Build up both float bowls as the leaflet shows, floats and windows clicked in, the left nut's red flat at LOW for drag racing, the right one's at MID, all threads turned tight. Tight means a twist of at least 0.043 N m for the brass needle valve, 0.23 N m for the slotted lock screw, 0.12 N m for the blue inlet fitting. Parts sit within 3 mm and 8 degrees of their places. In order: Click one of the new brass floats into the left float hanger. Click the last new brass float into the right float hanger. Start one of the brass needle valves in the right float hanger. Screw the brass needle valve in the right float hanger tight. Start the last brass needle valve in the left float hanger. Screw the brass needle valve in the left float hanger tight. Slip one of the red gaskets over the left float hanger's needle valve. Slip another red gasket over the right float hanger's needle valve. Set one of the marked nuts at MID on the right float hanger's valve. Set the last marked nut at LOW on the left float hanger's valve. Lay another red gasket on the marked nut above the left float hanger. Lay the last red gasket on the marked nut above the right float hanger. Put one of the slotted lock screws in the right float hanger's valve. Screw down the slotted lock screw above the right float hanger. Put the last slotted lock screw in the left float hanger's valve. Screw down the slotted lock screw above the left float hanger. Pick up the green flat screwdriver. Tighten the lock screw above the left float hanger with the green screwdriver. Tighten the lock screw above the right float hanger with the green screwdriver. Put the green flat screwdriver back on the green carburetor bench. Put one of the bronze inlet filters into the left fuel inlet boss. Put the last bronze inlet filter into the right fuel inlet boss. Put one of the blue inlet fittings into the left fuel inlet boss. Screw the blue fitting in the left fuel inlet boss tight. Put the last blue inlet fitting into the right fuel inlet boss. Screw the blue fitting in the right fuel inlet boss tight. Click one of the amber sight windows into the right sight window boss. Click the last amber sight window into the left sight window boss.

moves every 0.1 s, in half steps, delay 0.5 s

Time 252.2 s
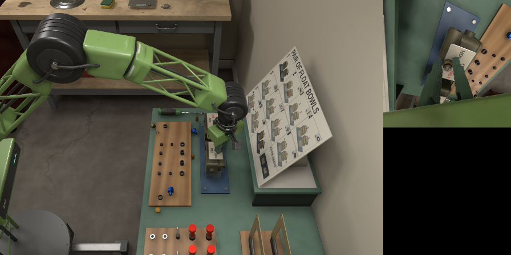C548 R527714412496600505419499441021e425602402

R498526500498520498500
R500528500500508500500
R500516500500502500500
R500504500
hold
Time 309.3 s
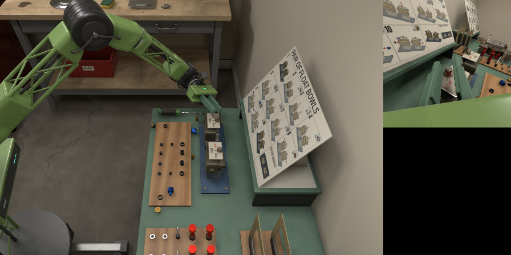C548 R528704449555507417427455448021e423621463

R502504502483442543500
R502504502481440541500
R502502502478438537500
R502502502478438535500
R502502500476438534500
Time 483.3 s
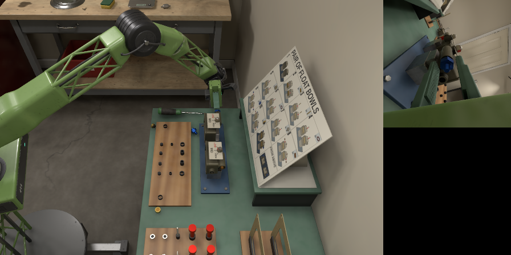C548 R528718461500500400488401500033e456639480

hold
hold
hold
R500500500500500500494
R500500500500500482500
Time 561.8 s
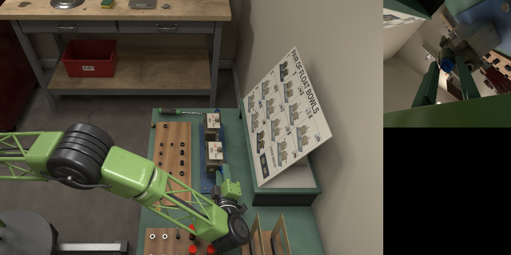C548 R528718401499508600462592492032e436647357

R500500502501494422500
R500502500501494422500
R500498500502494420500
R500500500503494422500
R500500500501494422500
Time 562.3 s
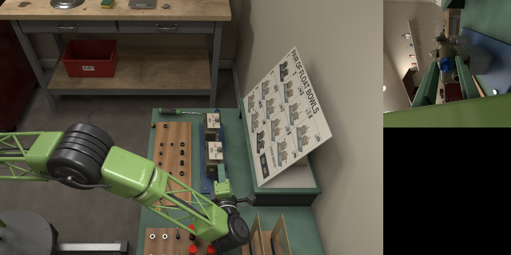C548 R528719401499509600535593492032e436646357

R500500500501492422500
R500500500501492422500
R500502500501494422500
R498498500501494422500
R500500500501494422500
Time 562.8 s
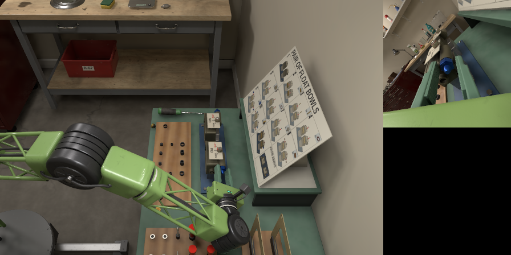C548 R528719401499508600590544497032e436646357

R500500500501494422500
R500500500501492422500
R500500500501492422500
R500502500501494422500
R500498500501494422500
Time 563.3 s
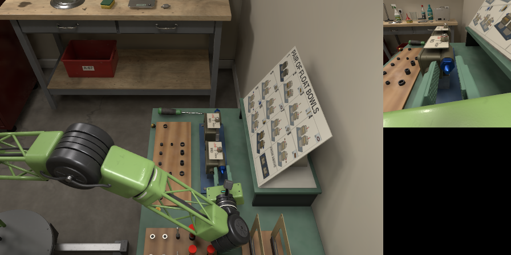C548 R528718401499509600595470504032e436646357

R500498500501494422500
R500500500501492422500
R500500500500492420500
R500502500503494422500
R500500500501494424500
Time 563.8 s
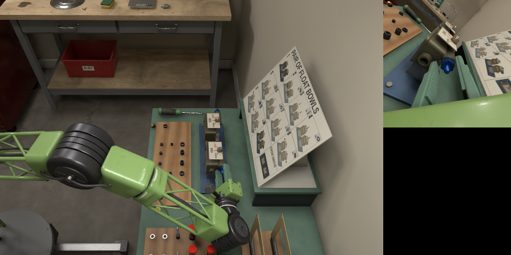C548 R528719401499509600548413508032e436646357

R500500500500496447500
R500498500500498478500
hold
R500502500500500500485
R500500500
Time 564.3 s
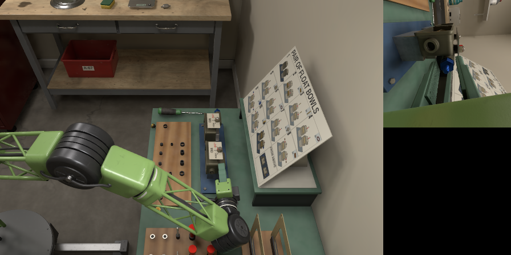C548 R528718401499508600474404508032e436646357

hold
hold
R500500500500500502500
R500500500501502524494
R500500500499504555500
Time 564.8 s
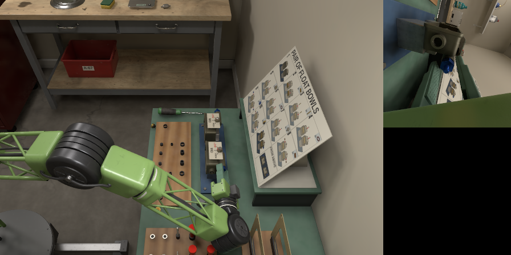C548 R528718401499509600451413507031e436646357

R500500500499506574500
R502500500497508578500
R502500500497508578500
R500500500499508578500
R500500500499508576500
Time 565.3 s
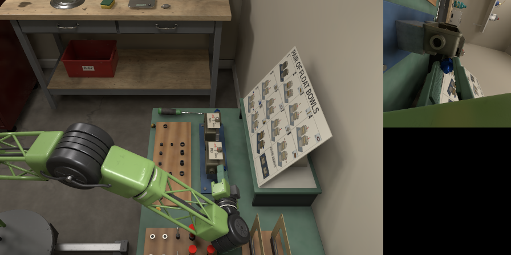C548 R528718401499508600454411507022e436647357

R500502500497506576500
R500502498497506578500
R500502500497506578500
R500502500497506578500
R500502500497506578500
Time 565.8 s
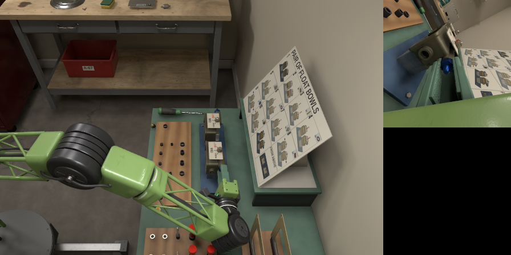C548 R528718401499508600531405508022e436647357

R500502498499506578500
R500502498499508578500
R500502498497508578500
R500502500497506578500
R500502500499506578500
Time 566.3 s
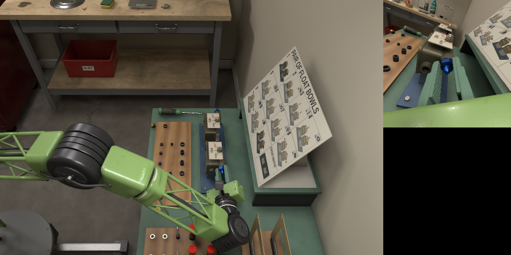C548 R528718401499508600587452505022e436647357

R500502500499508578500
R500502498497508576500
R500500498498504551500
R500500500500502520500
R500500500
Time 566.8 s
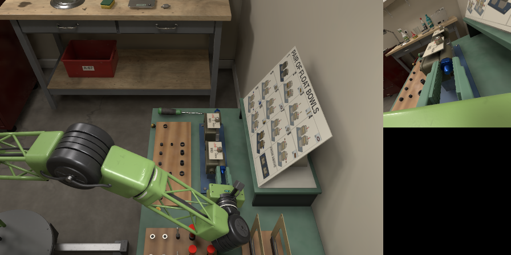C548 R528718401498508600597525500022e437647357

hold
R500500500498502502510
R500500500498502502508
hold
R502500500500500500500
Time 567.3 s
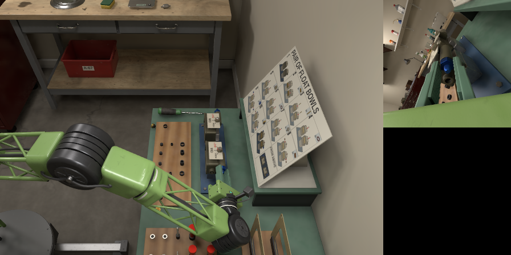C548 R528718401498508600572570496024e436647357

hold
R500500500
hold
hold
R496502478495498503500
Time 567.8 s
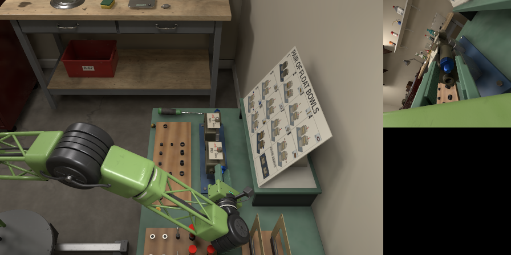C548 R528718401499509600571570495032e436646357

R487502458487496505495
R469508457467492511500
R449518471446488517500
R441520479436486515500
R438522478431484514500
R436522478431484510500
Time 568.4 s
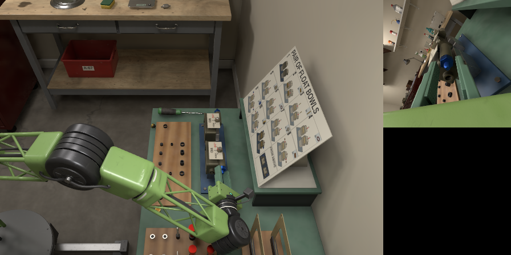C548 R527719398498512599570571493032e436646356

R438520476430482508500
R438520476429480504500
R438522476431478502500
R434518475433474499500
R435516472434470495500
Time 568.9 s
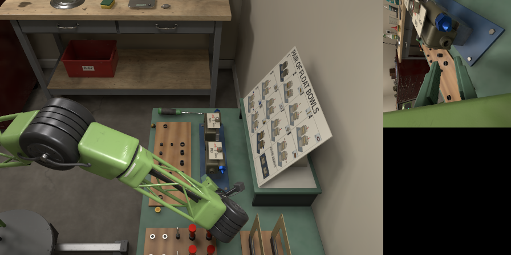C548 R513724390483558579563568463027e429627358

R436514474437466492500
R438514474441464491500
R440516473447460492500
R440514475453458491500
R444518477464460491500
